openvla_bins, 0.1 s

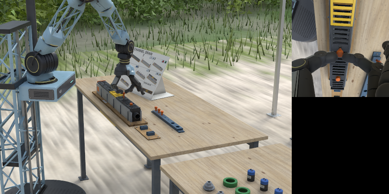R -126 -25 2776, -3 94 33, 92 -11 38, 9, tips 0 -18 158, 30 105 171, 0 14 160, -30 105 171. Base. Camera 925, 0 -96 -30

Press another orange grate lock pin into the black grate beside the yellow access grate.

128 130 129 128 128 128 0 128 128 128 128 128 128 128 128 128 128 128 128 128 128 128
